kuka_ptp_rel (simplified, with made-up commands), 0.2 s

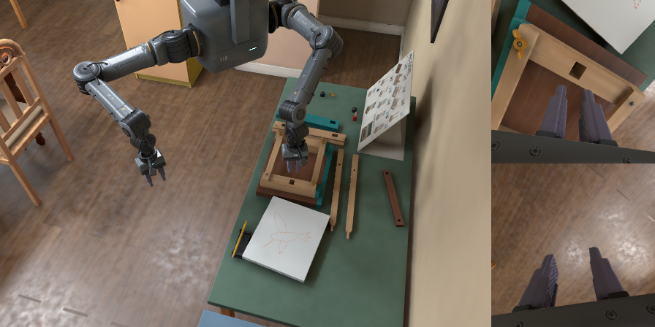R joints 103 94 -111 115 -79 -4 -71, 332 -500 171, 5 3 -100, 2 -100 -3, 42. L joints 102 -3 -126 74 -57 21 -37, 527 -5 143, 0 0 -100, -43 -90 0, 20. Torso joints 423. Base. Camera 1432 -684 1464, -58 30 -75, 48 88 -2

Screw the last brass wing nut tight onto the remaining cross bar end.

R: PTP_REL {A1 0.05, A2 -0.04, A3 0.07, A4 -0.21, A5 -0.08, A6 0.04, A7 -0.16}
L: PTP_REL {A1 -0.02, A2 -0.17, A3 0.00, A4 -0.28, A5 0.01, A6 0.11, A7 -0.05}
SET_base({forward -16.1, left 21.9, turn_left -3.29})
